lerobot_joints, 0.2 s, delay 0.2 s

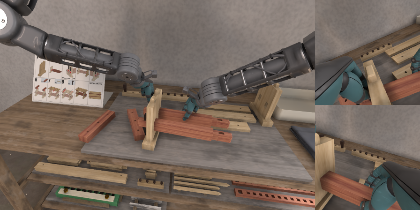R joints -14 62 -71 113 -55 -33 120, 152 -173 119, -5 33 -94, 98 19 1, 25, tips 14 28 124, 24 69 125, 6 68 126, -10 43 56. L joints -41 12 -54 108 -65 -56 95, 125 -28 158, 7 -25 -97, -96 -26 0, 0, tips 11 -41 124, 18 -47 124, 6 -45 63, -10 -43 56. Torso joints 625. Base. Camera -471 -298 544, 79 32 -52, 40 -92 4
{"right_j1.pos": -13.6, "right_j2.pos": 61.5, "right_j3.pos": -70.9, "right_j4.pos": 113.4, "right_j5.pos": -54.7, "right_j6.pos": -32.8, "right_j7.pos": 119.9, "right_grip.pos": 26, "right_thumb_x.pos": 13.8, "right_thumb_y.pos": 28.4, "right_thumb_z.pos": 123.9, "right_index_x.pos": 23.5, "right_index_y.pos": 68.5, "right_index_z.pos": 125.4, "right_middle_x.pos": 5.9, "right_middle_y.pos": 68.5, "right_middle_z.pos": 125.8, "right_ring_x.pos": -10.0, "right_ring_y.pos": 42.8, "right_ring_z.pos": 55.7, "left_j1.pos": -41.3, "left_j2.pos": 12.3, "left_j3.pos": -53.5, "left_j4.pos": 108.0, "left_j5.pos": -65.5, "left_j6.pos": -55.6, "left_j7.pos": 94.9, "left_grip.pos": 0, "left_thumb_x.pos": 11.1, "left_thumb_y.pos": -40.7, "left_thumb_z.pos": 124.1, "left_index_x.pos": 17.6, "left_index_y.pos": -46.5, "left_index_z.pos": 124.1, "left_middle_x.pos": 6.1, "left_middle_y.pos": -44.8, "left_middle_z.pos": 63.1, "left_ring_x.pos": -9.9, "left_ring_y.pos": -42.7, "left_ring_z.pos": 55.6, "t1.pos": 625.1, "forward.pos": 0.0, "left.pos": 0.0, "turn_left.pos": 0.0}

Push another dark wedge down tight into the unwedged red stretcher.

{"right_j1.pos": -15.3, "right_j2.pos": 61.2, "right_j3.pos": -70.8, "right_j4.pos": 113.9, "right_j5.pos": -55.2, "right_j6.pos": -35.1, "right_j7.pos": 121.1, "right_grip.pos": 11, "right_thumb_x.pos": 14.8, "right_thumb_y.pos": 40.4, "right_thumb_z.pos": 120.9, "right_index_x.pos": 22.5, "right_index_y.pos": 57.9, "right_index_z.pos": 122.3, "right_middle_x.pos": 5.8, "right_middle_y.pos": 58.5, "right_middle_z.pos": 121.9, "right_ring_x.pos": -10.0, "right_ring_y.pos": 42.8, "right_ring_z.pos": 55.7, "left_j1.pos": -41.1, "left_j2.pos": 12.3, "left_j3.pos": -53.4, "left_j4.pos": 107.0, "left_j5.pos": -65.9, "left_j6.pos": -55.4, "left_j7.pos": 95.6, "left_grip.pos": 0, "left_thumb_x.pos": 18.3, "left_thumb_y.pos": -69.9, "left_thumb_z.pos": 110.7, "left_index_x.pos": 22.7, "left_index_y.pos": -20.9, "left_index_z.pos": 109.5, "left_middle_x.pos": 6.1, "left_middle_y.pos": -44.9, "left_middle_z.pos": 63.1, "left_ring_x.pos": -9.9, "left_ring_y.pos": -42.8, "left_ring_z.pos": 55.5, "t1.pos": 624.7, "forward.pos": 0.0, "left.pos": 0.0, "turn_left.pos": 0.0}
